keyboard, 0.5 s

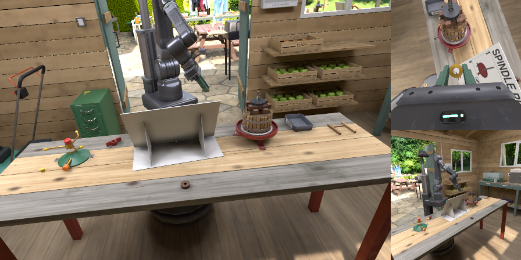R 23 381 1057, 53 84 -4, -8 0 -100, 32. Base. Camera 663, -3 50 87, 100 7 0

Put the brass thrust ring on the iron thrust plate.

> d139 r15 s6 x10
